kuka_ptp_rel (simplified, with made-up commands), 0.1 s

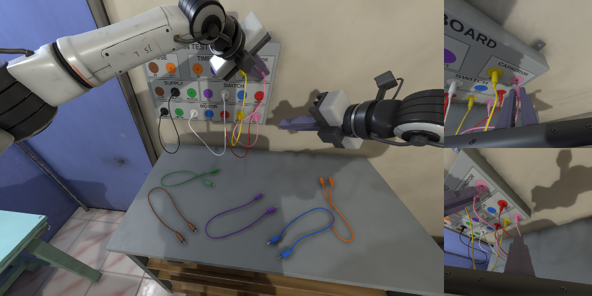R joints 101 70 -94 126 -118 42 96, 552 -181 257, 75 42 -51, -8 -71 -70, 0. L joints 102 12 -79 74 -107 51 83, 657 -117 367, 64 -58 -50, -8 -70 71, 10. Torso joints 303. Base. Head 0 40. Camera 155 0 502, 77 0 -64, 0 -100 0

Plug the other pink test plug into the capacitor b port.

L: PTP_REL {A1 -0.14, A2 -0.50, A3 0.09, A4 -1.26, A5 0.41, A6 -0.23, A7 -0.98}
L: GRIP(0.0)
